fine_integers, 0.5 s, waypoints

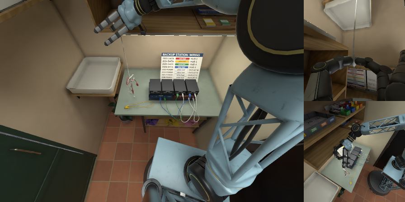R 569 592 641, 8 84 -53, -100 9 -1, 3, tips 0 -15 157, 30 126 156, 0 11 159, -30 126 155. Base. Camera 8 224 897, 53 16 -83, 28 -96 0
56903,59236,64112,-15230,16617,8344,303,0,-1538,15669,3034,12560,15587,0,1095,15882,-3034,12618,15538,0,0,0

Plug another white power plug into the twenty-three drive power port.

56798,59724,67189,-14828,16537,8440,0,0,65,14627,3034,12577,15570,0,-1429,14056,-3034,12612,15545,0,1,1
